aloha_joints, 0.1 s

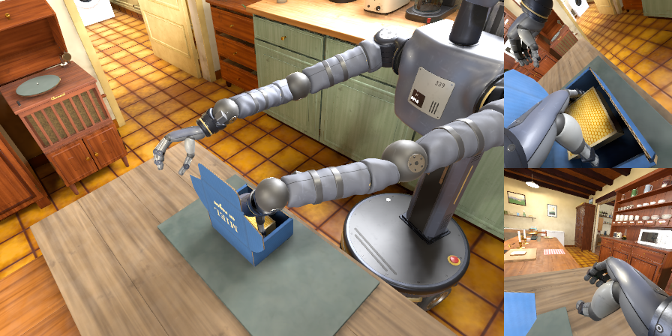R joints 72 17 -49 49 26 -35 64, 867 -163 158, 57 40 -71, 81 -39 43, 42, tips 15 18 124, 21 75 125, 4 76 125, -12 76 122, -27 78 109. L joints 81 -4 -35 15 65 -75 -66, 724 40 44, 3 4 -100, -28 96 3, 96, tips 1 11 121, 23 -123 116, 4 -122 122, -14 -121 116, -30 -109 99. Torso joints 572. Base. Camera 902 574 766, -26 -69 -68, -90 42 -9
[1.420, -0.067, -0.606, 0.258, 1.128, -1.317, -1.144, 1.00, 0.001, 0.011, 0.121, 0.023, -0.123, 0.116, 0.004, -0.122, 0.122, -0.014, -0.121, 0.116, -0.030, -0.109, 0.099, 1.260, 0.298, -0.861, 0.854, 0.447, -0.609, 1.112, 0.44, 0.015, 0.018, 0.124, 0.021, 0.075, 0.125, 0.004, 0.076, 0.125, -0.012, 0.076, 0.122, -0.027, 0.078, 0.109, 0.572, 0.000, 0.000, 0.000]

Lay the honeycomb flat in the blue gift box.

[1.423, -0.069, -0.606, 0.247, 1.128, -1.316, -1.150, 1.00, 0.000, 0.011, 0.122, 0.022, -0.117, 0.119, 0.004, -0.122, 0.122, -0.014, -0.121, 0.115, -0.031, -0.110, 0.099, 1.261, 0.297, -0.862, 0.852, 0.448, -0.609, 1.112, 0.44, 0.015, 0.019, 0.124, 0.021, 0.074, 0.126, 0.004, 0.076, 0.125, -0.012, 0.076, 0.122, -0.027, 0.077, 0.109, 0.572, 0.000, 0.000, 0.000]
